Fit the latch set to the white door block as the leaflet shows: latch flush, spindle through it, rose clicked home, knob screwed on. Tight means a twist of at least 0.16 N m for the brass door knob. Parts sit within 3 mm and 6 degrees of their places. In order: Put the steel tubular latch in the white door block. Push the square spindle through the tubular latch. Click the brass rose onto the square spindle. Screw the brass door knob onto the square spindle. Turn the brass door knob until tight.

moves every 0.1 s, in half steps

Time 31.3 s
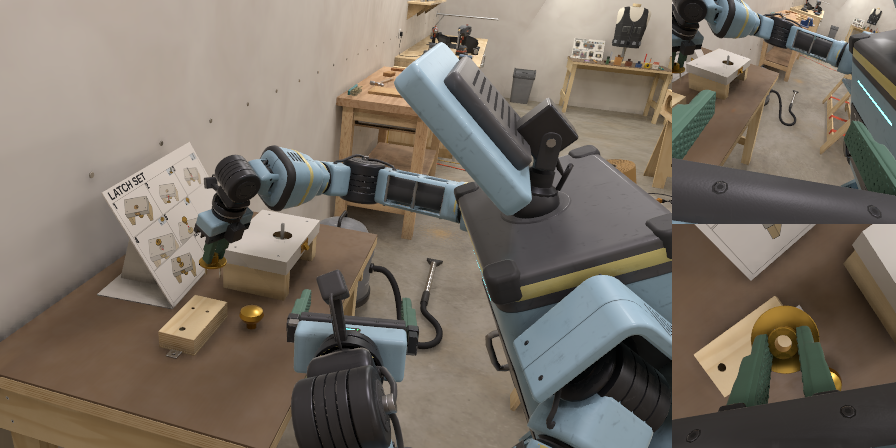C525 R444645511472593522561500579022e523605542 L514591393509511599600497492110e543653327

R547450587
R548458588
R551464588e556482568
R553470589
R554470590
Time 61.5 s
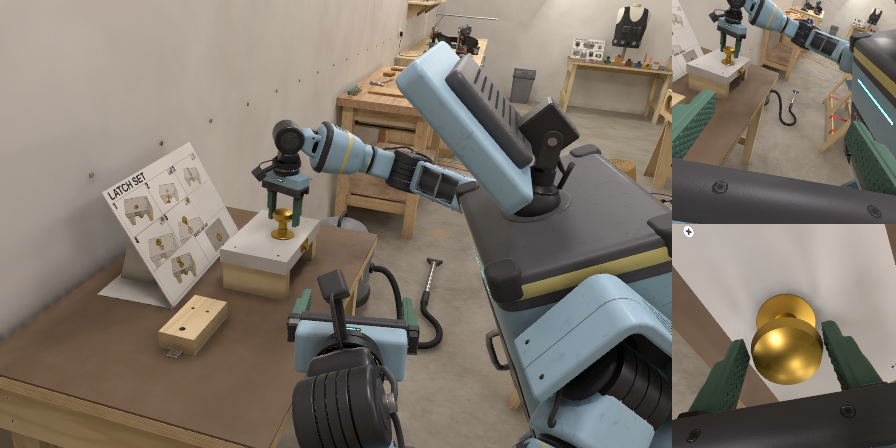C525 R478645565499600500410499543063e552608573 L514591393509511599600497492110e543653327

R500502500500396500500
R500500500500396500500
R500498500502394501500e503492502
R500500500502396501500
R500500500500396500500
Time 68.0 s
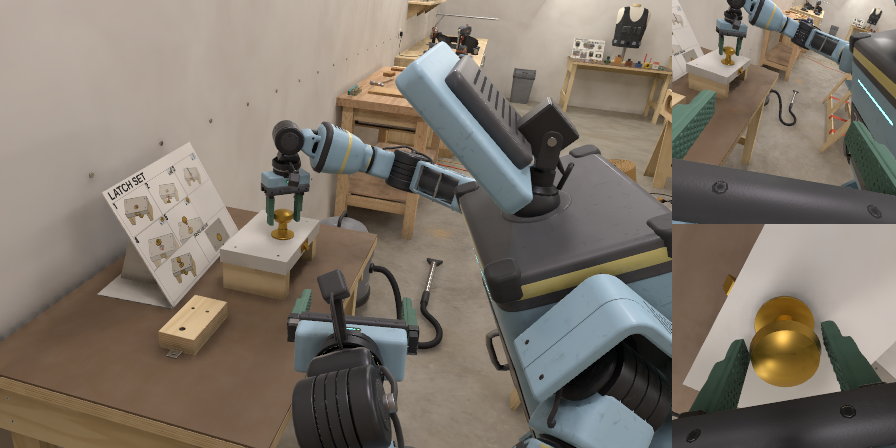C525 R477646565499600500420499440062e552608573 L514591393509511599600497492110e543653327

R500502500502388501500
R502500501502388501500
R500500500502388501500
R500500500502388501500
R500500500502386501500e502494501
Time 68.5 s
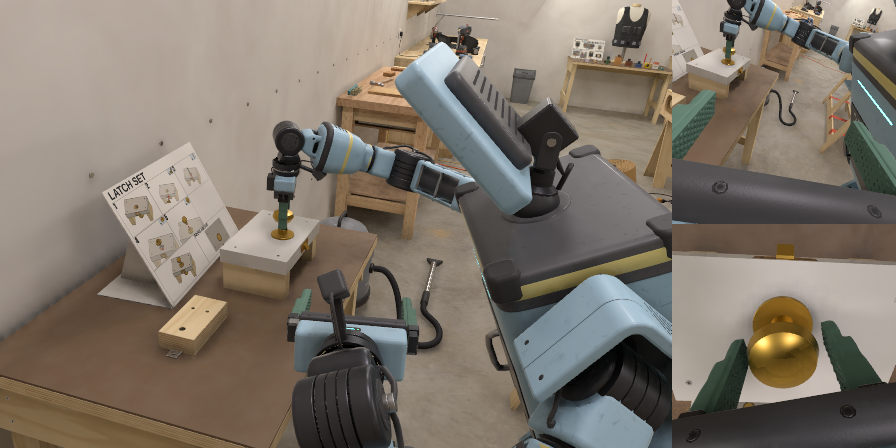C525 R478646565499600500512500401062e553608573 L514591393509511599600497492110e543653327

R500498500502388501500
R500498500502388501500
R500502500501388498500
R500502500503388500500e500496500
R498500499502388501500
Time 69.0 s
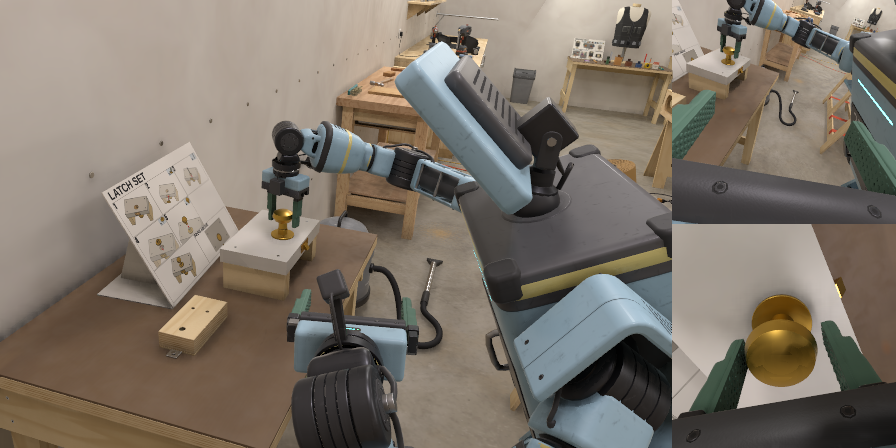C525 R477646565499600500591501460062e553607573 L514591393509511599600497492110e543653327

R500498500502386501500
R500500500500386500500
R500500500500388500500e500496500
R500500500502390501500
R500500500502388501500
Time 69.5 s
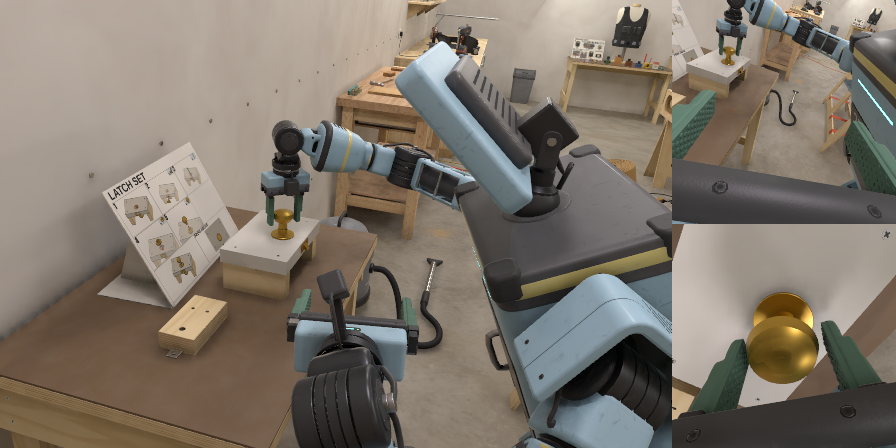C525 R478646565499600500581500559062e553606573 L514591393509511599600497492110e543653327

R500500500502388501500e502494501
R500500500502402501485
R499500502500480500500
R500502500498562499500
R500500500498602499500
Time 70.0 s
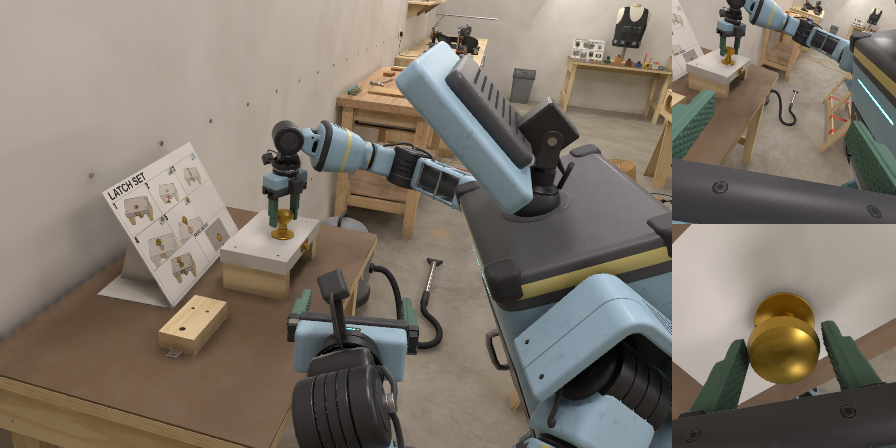C525 R477646565500600500569501573062e553606573 L514591393509511599600497492110e543653327

R502500501500608500500
R500500500500610500500e502496501
R500500500498610499500
R502500501498610499500
R502500501498610499500
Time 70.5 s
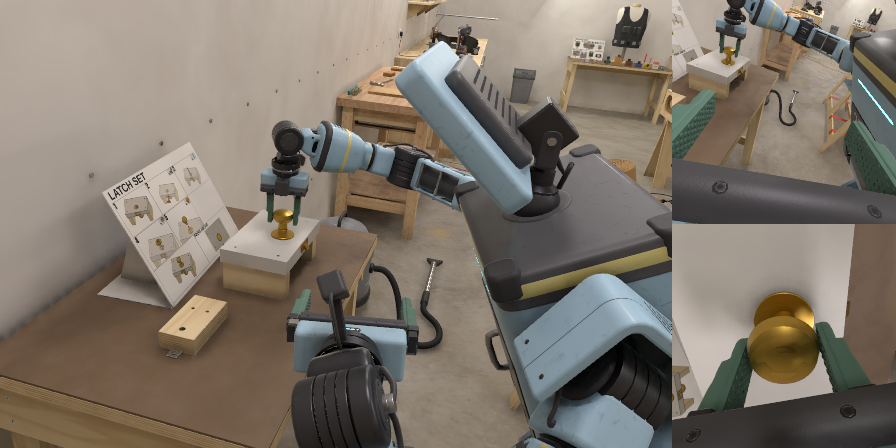C525 R477646565499600500598501480053e553606573 L514591393509511599600497492110e543653327

R503500502498610499500
R504500501500610497500e500500500
R504500501498610496500
R506500499497610498500
R506500499497610498500
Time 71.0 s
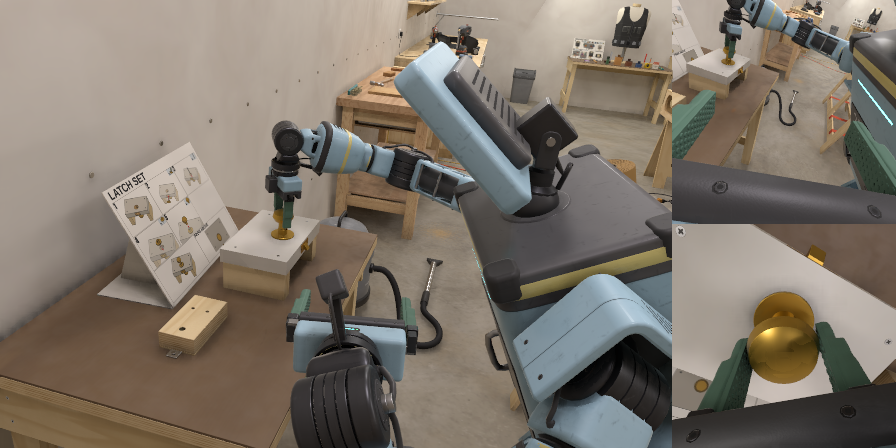C525 R477646565498600501534501406053e553607573 L514591393509511599600497492110e543653327

R506500499497610498500e500500500
R507500498497610498500
R507500498496610499500
R507500498494608498500
R505500496496610499500e500502500
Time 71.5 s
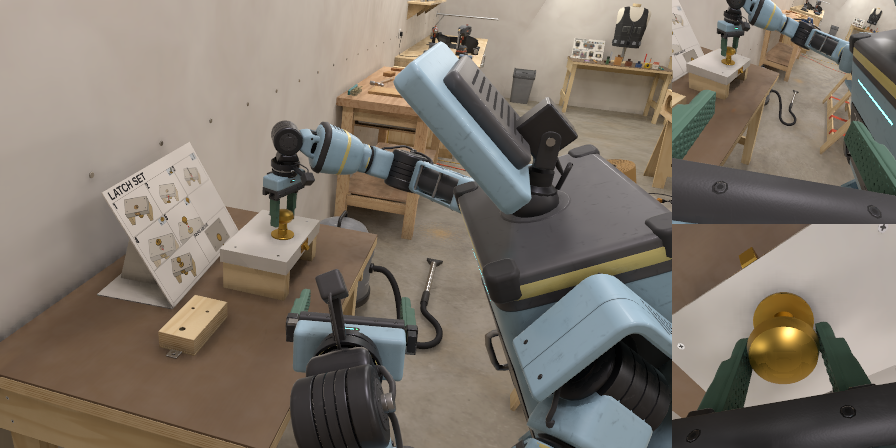C525 R477646565499600501438500422053e552608573 L514591393509511599600497492110e543653327

R505500496496610499500
R505500496496608499500
R505500496497608500500e503500502
R504500495497610500500
R504500495497610500500
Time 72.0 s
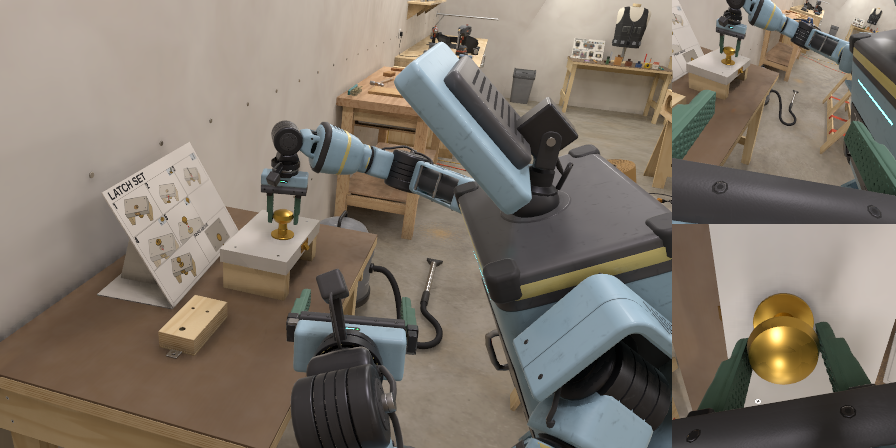C525 R477646565500600500401500512053e552608573 L514591393509511599600497492110e543653327

R504500495497608500500
R504500495500600500500e502500501
R502500497500594500500
R504500498498580499500
R506500499497564498500
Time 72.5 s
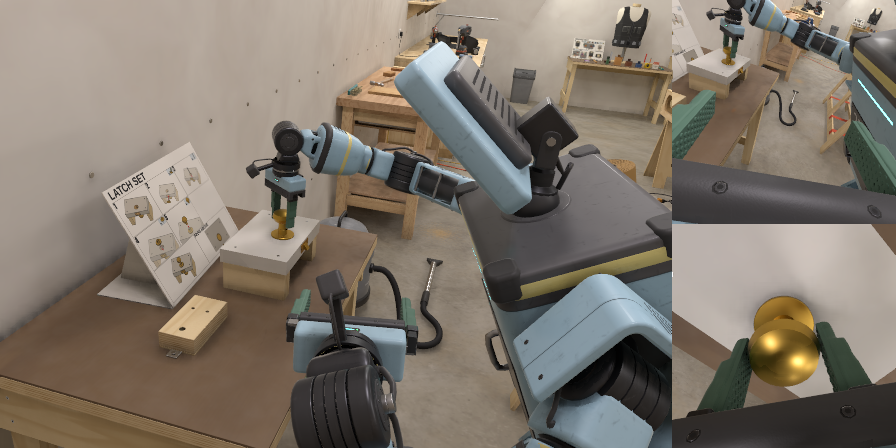C525 R477646565499600500441499581053e552609573 L514591393509511599600497492110e543653327

R504500498498538499500
hold
hold
R501500498500500500500
hold
hold
hold
R500500500
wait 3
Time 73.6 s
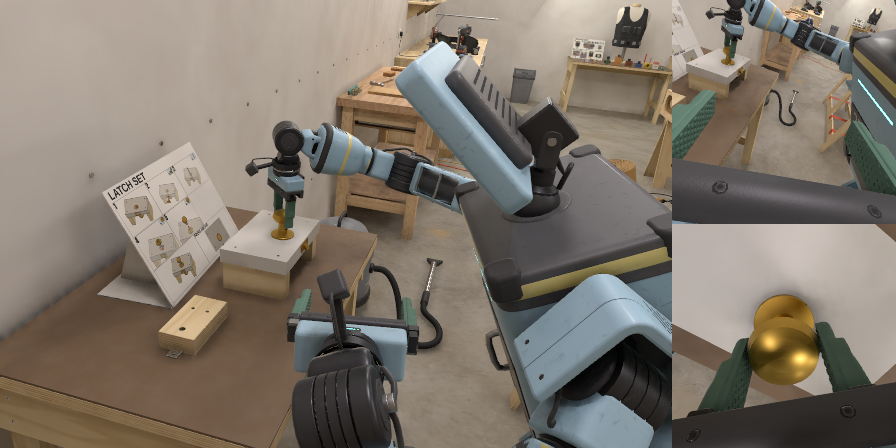C525 R477646565499600500449500586053e552609573 L514591393509511599600497492110e543653327

R500500500500500500527
hold
hold
hold
hold
hold
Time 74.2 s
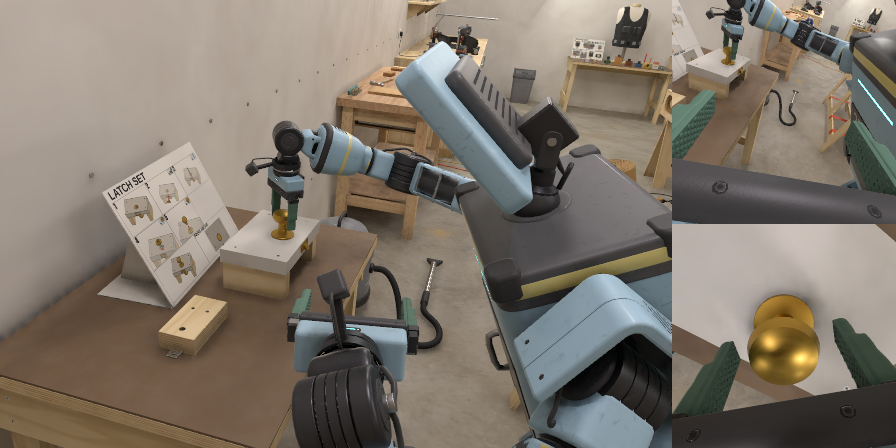C525 R477646565499600500449500586080e552609573 L514591393509511599600497492110e543653327

R501470498500502500500
R504438495
R508422493502498501500
R517424491504492505500
R532434484507482511500
